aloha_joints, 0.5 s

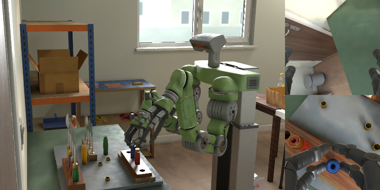R joints -35 -17 92 62 44 -127 137, 498 85 123, 48 31 -82, 54 -84 0, 3, tips 18 -11 144, 18 8 143, -18 18 146, -18 -17 146. L joints 32 24 75 64 117 157 142, 543 469 321, 66 33 -68, -29 -72 -63, 126, tips 18 74 147, 18 -74 147, -18 -74 147, -18 74 147. Torso joints 538. Base. Camera 922 1658 745, -28 -93 -22, -96 29 1
[0.566, 0.411, 1.314, 1.125, 2.046, 2.737, 2.473, 1.00, 0.018, 0.074, 0.147, 0.018, -0.074, 0.147, -0.018, -0.074, 0.147, -0.018, 0.074, 0.147, -0.606, -0.293, 1.600, 1.075, 0.767, -2.220, 2.385, 0.02, 0.018, -0.011, 0.144, 0.018, 0.008, 0.143, -0.018, 0.018, 0.146, -0.018, -0.017, 0.146, 0.538, 0.000, 0.000, 0.000]

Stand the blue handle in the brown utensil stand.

[0.566, 0.411, 1.314, 1.125, 2.046, 2.737, 2.473, 1.00, 0.018, 0.074, 0.147, 0.018, -0.074, 0.147, -0.018, -0.074, 0.147, -0.018, 0.074, 0.147, -0.606, -0.293, 1.601, 1.075, 0.767, -2.221, 2.386, 0.31, 0.018, -0.028, 0.146, 0.018, 0.028, 0.146, -0.018, 0.029, 0.146, -0.018, -0.029, 0.147, 0.538, 0.000, 0.000, 0.000]
